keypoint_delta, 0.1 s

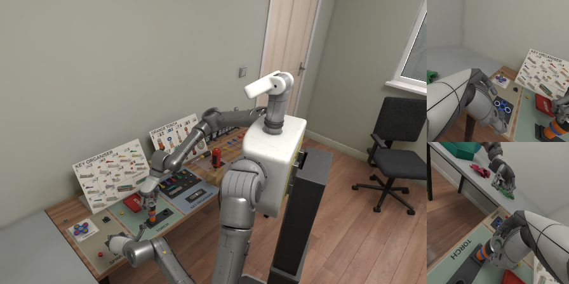R -253 1025 1029, 1 100 1, -55 1 -83, 35, tips 14 24 134, 26 75 135, 7 76 135, -11 46 60. L -320 1001 813, 1 65 76, 100 0 -1, 24, tips 15 -23 122, 17 -79 124, 7 -47 80, -11 -43 71. Base. Camera 1152, 3 53 85, 100 -5 0

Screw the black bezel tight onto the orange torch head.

R502499500497500479497499518t501525493i498488497m499488496r500500500 L500500500496500500505499500t500501500i500500500m500500500r500500499 B500500500
